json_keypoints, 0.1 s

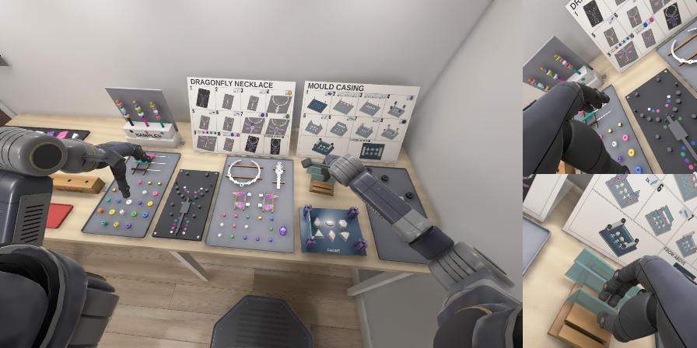R 583 -190 53, 7 -1 -100, 99 -16 7, 11, tips 15 34 124, 24 60 125, 7 60 125, -10 41 66, -22 39 60. L 404 369 230, 0 0 -100, -100 0 0, 96, tips 15 12 123, 21 -106 124, 4 -106 125, -13 -107 122, -28 -104 102. Base. Camera 107 7 664, 60 5 -80, 9 -100 0
{"right": {"points": [574.2, -188.1, 172.2, 567.5, -187.4, 51.4, 597.9, -192.2, 53.6], "thumb": [14.6, 34.1, 123.9], "index": [23.8, 59.9, 125.3], "middle": [6.7, 60.0, 125.2], "ring": [-9.7, 40.5, 65.6], "little": [-21.7, 38.9, 59.9]}, "left": {"points": [403.9, 368.7, 349.8, 345.6, 368.6, 229.9, 461.6, 368.6, 229.6], "thumb": [15.1, 12.0, 123.1], "index": [21.1, -105.7, 124.2], "middle": [4.0, -106.2, 125.3], "ring": [-12.5, -106.9, 121.5], "little": [-28.1, -104.4, 102.2]}, "base": [0.0, 0.0, 0.000]}

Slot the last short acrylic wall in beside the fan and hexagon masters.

{"right": {"points": [574.2, -187.7, 171.6, 567.6, -187.1, 50.8, 597.8, -191.8, 53.0], "thumb": [14.6, 34.6, 124.1], "index": [23.8, 60.0, 125.3], "middle": [6.7, 60.1, 125.2], "ring": [-9.7, 40.5, 64.8], "little": [-21.5, 39.0, 60.0]}, "left": {"points": [403.8, 368.8, 349.8, 345.4, 368.7, 230.0, 461.4, 368.7, 229.6]}}
